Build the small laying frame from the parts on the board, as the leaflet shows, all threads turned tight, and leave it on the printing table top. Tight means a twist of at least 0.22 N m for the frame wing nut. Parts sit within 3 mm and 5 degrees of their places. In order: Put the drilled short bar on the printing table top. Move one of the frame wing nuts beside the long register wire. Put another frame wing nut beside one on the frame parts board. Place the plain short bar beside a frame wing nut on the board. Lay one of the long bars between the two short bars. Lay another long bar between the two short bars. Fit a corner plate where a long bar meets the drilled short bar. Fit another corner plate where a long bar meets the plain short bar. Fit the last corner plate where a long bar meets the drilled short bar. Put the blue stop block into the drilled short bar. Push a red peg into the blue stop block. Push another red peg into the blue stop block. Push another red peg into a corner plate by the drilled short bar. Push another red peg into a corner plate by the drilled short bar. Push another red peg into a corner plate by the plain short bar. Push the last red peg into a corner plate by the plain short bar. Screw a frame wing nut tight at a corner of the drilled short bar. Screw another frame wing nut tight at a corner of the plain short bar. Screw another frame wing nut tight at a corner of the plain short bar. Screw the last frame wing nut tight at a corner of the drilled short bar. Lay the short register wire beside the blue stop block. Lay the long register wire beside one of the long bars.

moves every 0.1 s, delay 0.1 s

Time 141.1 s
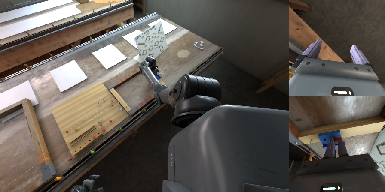C560 R524702421526594522435500576014e526641329 L419720207500600500488500401094e501650172 E417560

R500505500500500500510
hold
hold
hold
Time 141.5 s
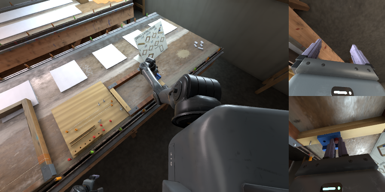C560 R524703421526594522435500576024e525641328 L419720207500600500488500401094e501650172 E417560

hold
hold
R500491499500500500504
R498483497499499500500
R491487489497494500500
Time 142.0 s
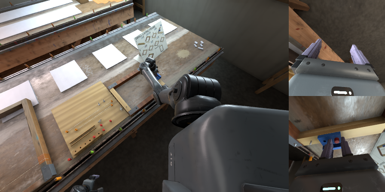C560 R523699421526594522435500576028e527641329 L419720207500600500488500401094e501650172 E417560

R482495479496487501500
R472500466494481501500
R465502457492476501500
R461501454492472502500
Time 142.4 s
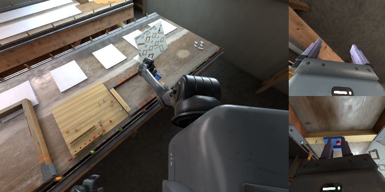C560 R514698410520596520420504559028e534645322 L419720207500600500488500401094e501650172 E417560

R459501451493471502500
R459501450494470502500
R459501450494470503500
R458500451495470503500
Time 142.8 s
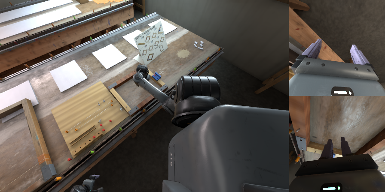C560 R496698388509598517402506518028e540649311 L419720207500600500488500401094e501650172 E417560

R458500451496470504500
R458500450497470504500
R458500450498470504500
R459500451499470504500
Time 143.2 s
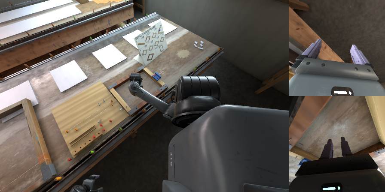C560 R477698366496599513404500472028e540652299 L419720207500600500488500401094e501650172 E417560

R459500451500470504500
R459500451501470505500
R458499450501470505500
R458499450502471506500
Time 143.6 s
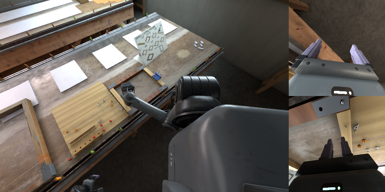C560 R457698341483598509431495428028e536653287 L419720207500600500488500401094e501650172 E417560

R458499451503471506500
R459500451504471506500
R461500453505472506500
R466499459505476506500
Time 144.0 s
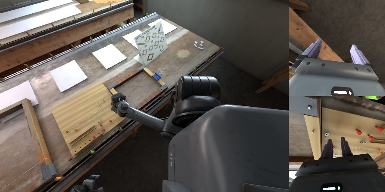C560 R441698322473596505465495407028e532652277 L419720207500600500488500401094e501650172 E417560

R473499468505481505500
R483502480503488503500e493498489
R492504490501494501500
R497503495500498501500
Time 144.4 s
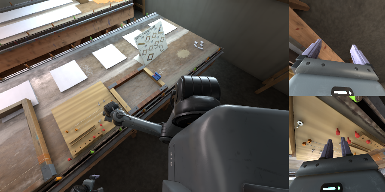C560 R430699310466594503490500401028e530651273 L419720207500600500488500401094e501650172 E417560

hold
hold
hold
R500500501
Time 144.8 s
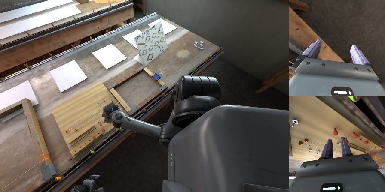C560 R430699309466594503490500401028e530651272 L419720207500600500488500401094e501650172 E417560

Re504501506
Re508502510
Re508502511
Re507502510
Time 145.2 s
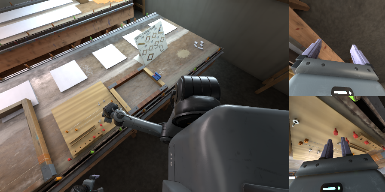C560 R430699310466594503490500401028e533652276 L419720207500600500488500401094e501650172 E417560

Re506501509
Re505501509
R500505500
R501514501e502500504
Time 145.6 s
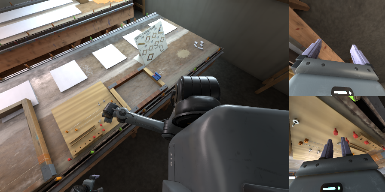C560 R430700310466594503490500401028e535652279 L419720207500600500488500401094e501650172 E417560

R501520500e502500503
R501520501e500500501
R500514500500500500480e499500499
R499506500
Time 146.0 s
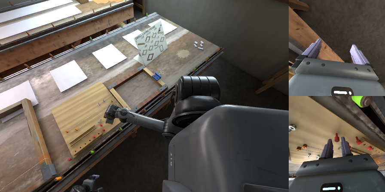C560 R430708310466594503490500401028e535652280 L419720207500600500488500401094e501650172 E417560

hold
R500500500
hold
hold
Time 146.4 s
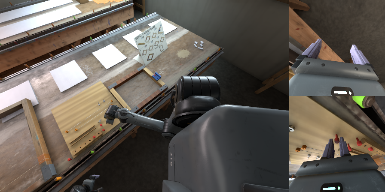C560 R430708310466594503490500401015e535652280 L419720207500600500488500401094e501650172 E417560

hold
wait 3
R502487502500501500500
R506474506499503499500
R516468518497510497500
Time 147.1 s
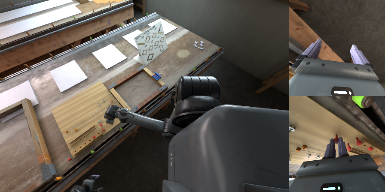C560 R431704310466594503488500401014e536652280 L419720207500600500488500401094e501650172 E417560

R527469530496518496500
R537478539495525495500
R544488545495529493500
R546495547495530493500
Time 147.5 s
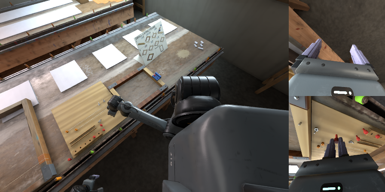C560 R447692327476597506454494411014e539652280 L419720207500600500488500401094e501650172 E417560

R545499548496530494500
R545501548497531494500
R546501549499531494500
R546500549500531495500
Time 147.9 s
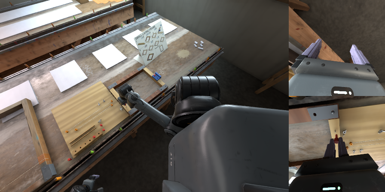C560 R464692345486599509422495438014e542652286 L419720207500600500488500401094e501650172 E417560

R546500548500531495500
R545500547501531495500
R545500547502531496500
R546500548503530496500
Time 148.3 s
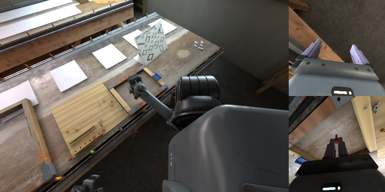C560 R485692366499599514402501481014e546652296 L419720207500600500488500401094e501650172 E417560

R546500548504530496500
R545500548505531497500
R545499547506531497500
R545499547507530497500
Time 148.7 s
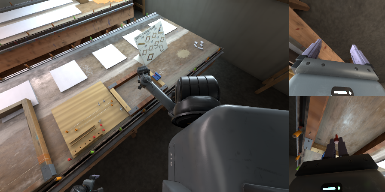C560 R505692388511598517404506528014e549649308 L419720207500600500488500401094e501650172 E417560

R545499547508529498500
R542500544508528498500
R537501538508525498500
R526505527506517499500
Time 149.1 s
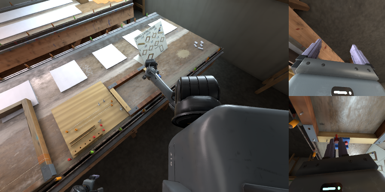C560 R524692408523595520426503567014e550645319 L419720207500600500488500401094e501650172 E417560

R515510516504509499500
R506509506502504499500
hold
hold
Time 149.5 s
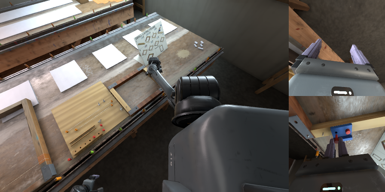C560 R531695414527594522436501577014e548645321 L419720207500600500488500401094e501650172 E417560

hold
hold
R500503499
R500507499
R500513500
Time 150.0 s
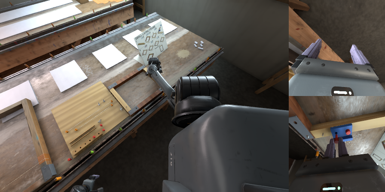C560 R530697414527594522436500577014e547645320 L419720207500600500488500401094e501650172 E417560

R499517500
R499515499
R500511500500500500510
hold
